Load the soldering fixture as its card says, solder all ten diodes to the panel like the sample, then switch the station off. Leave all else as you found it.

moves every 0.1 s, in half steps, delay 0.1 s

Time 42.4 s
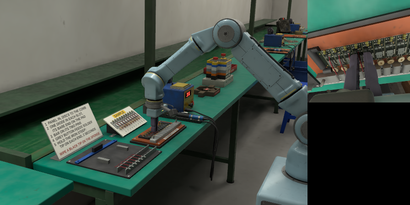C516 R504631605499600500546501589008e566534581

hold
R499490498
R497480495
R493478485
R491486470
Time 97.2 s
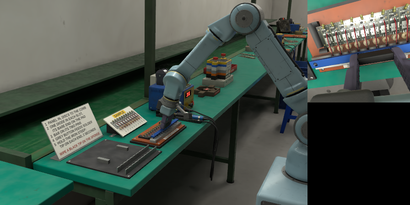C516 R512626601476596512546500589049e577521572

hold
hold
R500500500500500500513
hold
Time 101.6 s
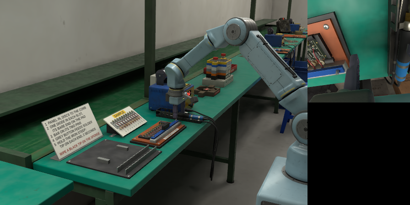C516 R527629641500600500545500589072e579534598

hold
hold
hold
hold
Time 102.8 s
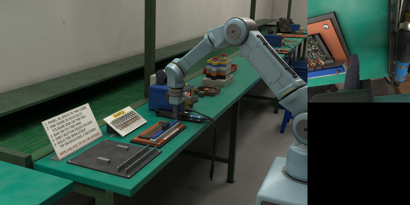C516 R527629641500600500545500589072e579534598

hold
hold
hold
R502490499
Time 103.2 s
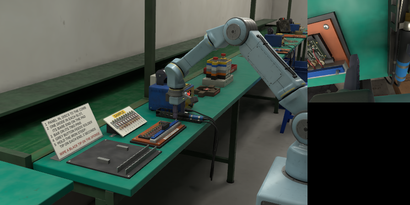C516 R527629641500600500545500589072e579534598

R503480501501500502464
R511482503503502508500
R518490503506502513500
R528496506510500520500
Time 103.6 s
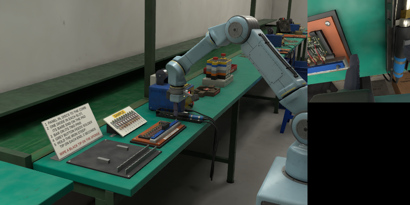C516 R528626642496600502546500589055e583530596

R535500514511498521500
R539502532508500516500
R537504543505500511500
R529506543
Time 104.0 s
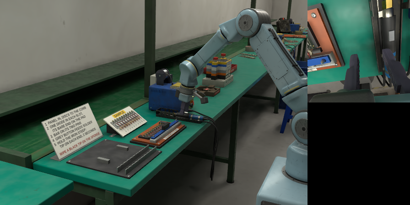C516 R535626645484598508546500589036e590526597

R518504533501500502500
R506502517
hold
hold
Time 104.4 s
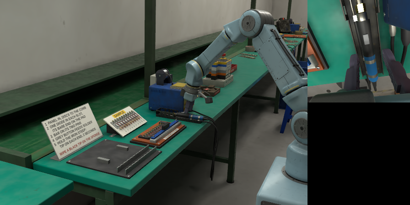C516 R539627652481598510546500589036e594527602

hold
hold
R500508500
R502516499
R503522501
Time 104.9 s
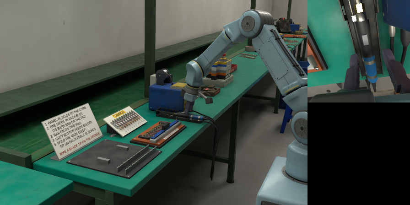C516 R539628652481598510546500589036e594528602

R502524503
R501522506
R503514505
hold
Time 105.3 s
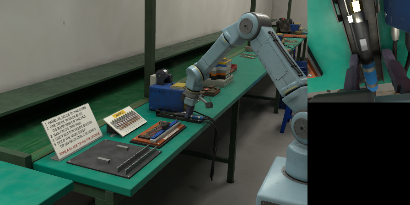C516 R540632653482598510546500589036e593530604

hold
R500500500500500500464
hold
hold
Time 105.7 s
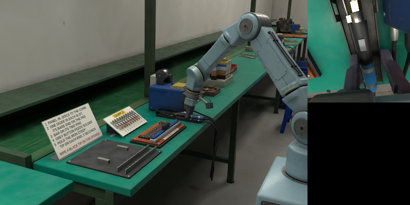C516 R540633653482598510546500589028e593530604

hold
hold
hold
hold
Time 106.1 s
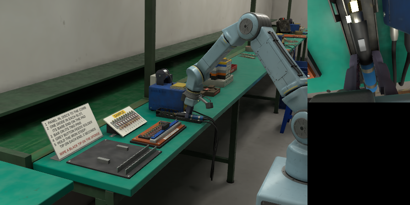C516 R540633653482598510546500589020e593530604

hold
R500498500
R500488500e502488503
R500470500e502470503
R500456500e500458500
R500448500e502452496
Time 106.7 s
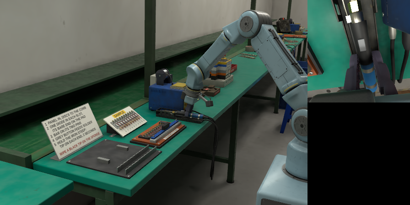C516 R540628653481598510546500589020e593524604

R500446500e502454496
R501452502e501456497
R500460500e500460500
R500462500e500462500
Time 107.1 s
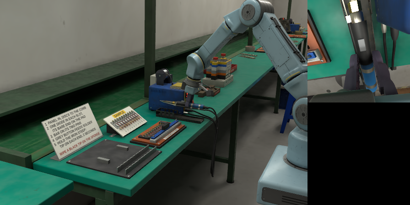C516 R540618653481598510546500589020e593517604

R502462499e500462500
R500462500e500460500
R500458500e500458500
R500458500e500458500
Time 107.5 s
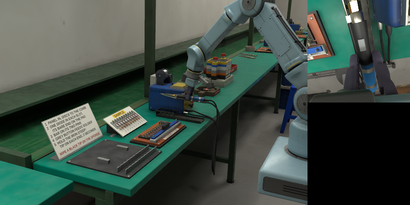C516 R540609653481598510546500589020e594506604

R500466500e497462502
R500484500e495476503
hold
hold
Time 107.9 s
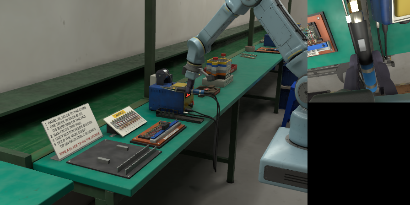C516 R540603653481598510546500589020e593501605

hold
hold
hold
hold
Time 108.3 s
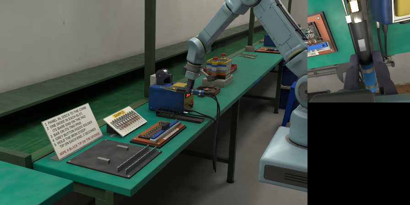C516 R540603653481598510546500589020e593501605

hold
R500498496497502495500
R497496488494504490500
R493496478487506482500
R491496470480508475500
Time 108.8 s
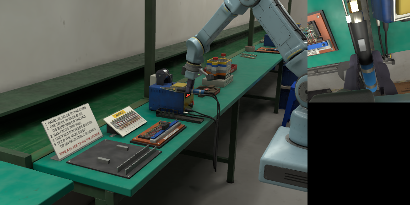C516 R539603652486599506547501588020e590502603

R489496467479510471500
R488494465479510471500
R488494465479510471500
R488494465476512470500
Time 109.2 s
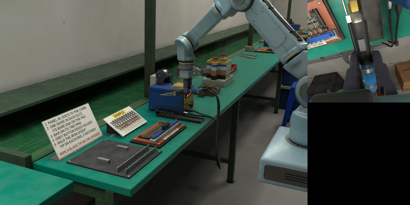C516 R537602645505600493554504584020e583505602

R488494462476512470500
R489492464476510470500
R488492465476510470500
R487492464476512470500
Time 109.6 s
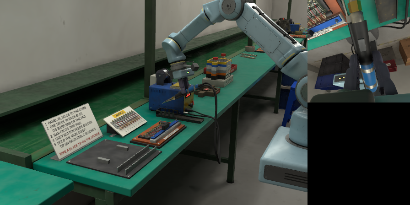C516 R534601637527592473562505578020e571516602

R487492464479512471500
R488492465478510469500
R488492465476510470500
R489492467479510473500
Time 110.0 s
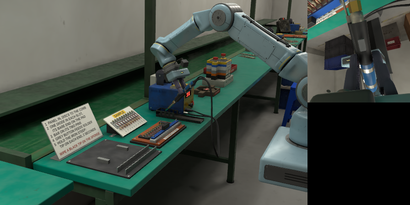C516 R531599629544578456569502572020e564526603

R491492475483508480500
R494496483490506488500
R496498490494504494500
hold
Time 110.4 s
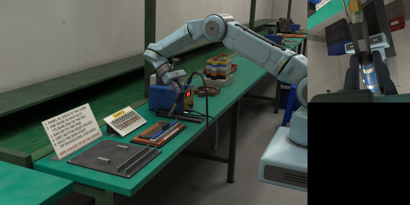C516 R530598624551567446573500568020e561532604

hold
hold
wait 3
R502500499499500498500
R503500498
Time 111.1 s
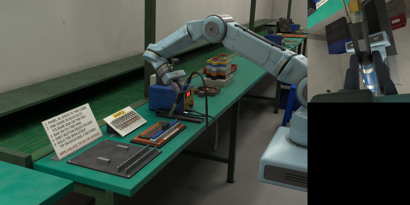C516 R530598624550567446573500568020e561532604

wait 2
R500498500
R499498498
R494500490
R486502478
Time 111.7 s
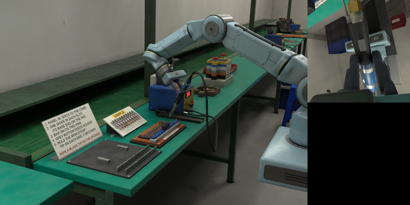C516 R530598624551567445573500568020e560531603

R477504463
R470508453
R475512459
R487512475500500500500
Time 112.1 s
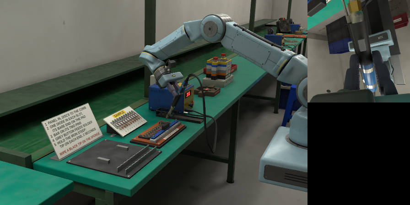C516 R525599617551567445573500568020e558531600

R495508489
hold
hold
hold
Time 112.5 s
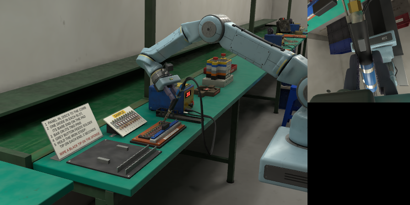C516 R523601613551567446573500568020e557531598

hold
R502504499
R502508499
R502506499
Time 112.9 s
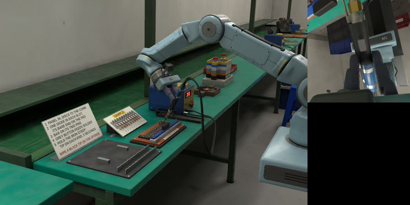C516 R523601613551567446573500568020e557531598

R500504500
hold
hold
hold
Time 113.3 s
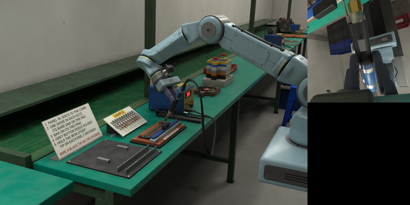C516 R523602613551567446573500568020e556532598

hold
hold
hold
hold
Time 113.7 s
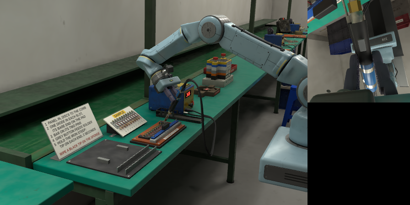C516 R523602613551567446573500568020e556532598

hold
hold
hold
hold
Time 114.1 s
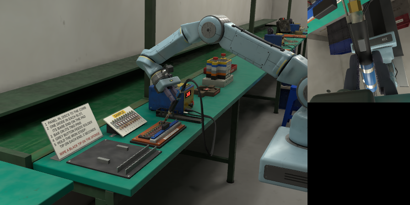C516 R523602613551567446573500568020e556532598

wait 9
R500494496
R497488492
R492490484
R491500478
R494508483
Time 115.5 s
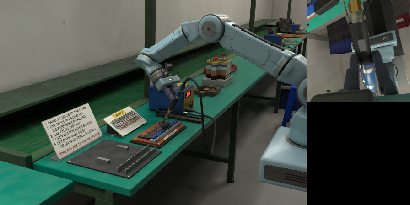C516 R522601610551567446573500568020e556530596

R499508494
R500506500
hold
R500500500
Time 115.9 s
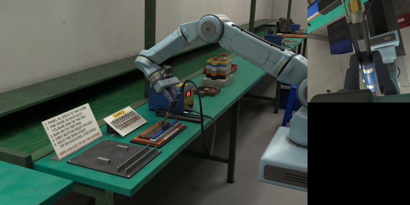C516 R522602609551567446573500568020e555531596

hold
hold
hold
hold
hold
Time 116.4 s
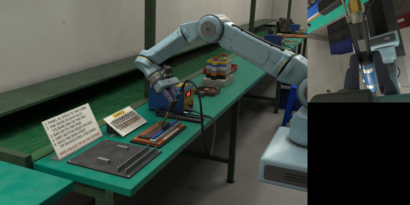C516 R522602609551567446573500568020e555531596

hold
hold
hold
hold
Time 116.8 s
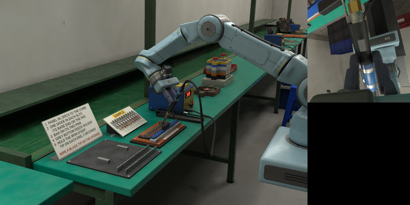C516 R522602609551567446573500568020e555531596

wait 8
R498492497
R497488492
R494492483
R490500476
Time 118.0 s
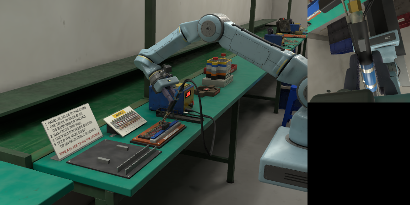C516 R521601608551567446573500568020e556530596

R491506482
R500508496
R503506501
R500502500
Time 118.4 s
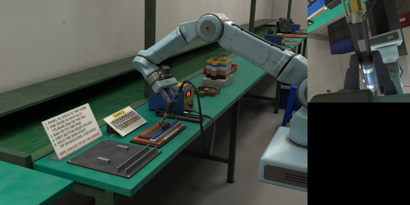C516 R520602605551567446573500568020e555530594

hold
hold
hold
hold
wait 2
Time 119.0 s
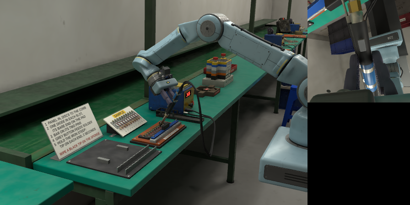C516 R520603605551567446573500568020e554530594

hold
hold
hold
hold
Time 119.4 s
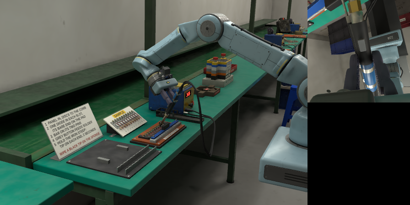C516 R520603605551567446573500568020e554530594

hold
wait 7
R500494496
R497488492
R492490484
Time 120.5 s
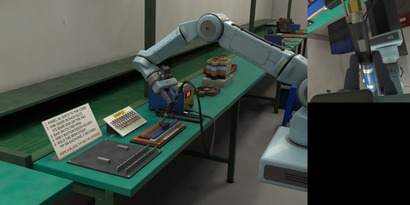C516 R520602605551567446573500568020e554530594

R489500479
R492506484
R499508494
R501506502
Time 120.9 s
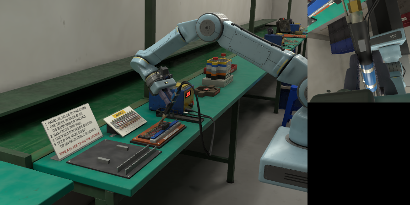C516 R518602601551567446573500568020e553530592

R501502502
hold
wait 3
R502500499
hold
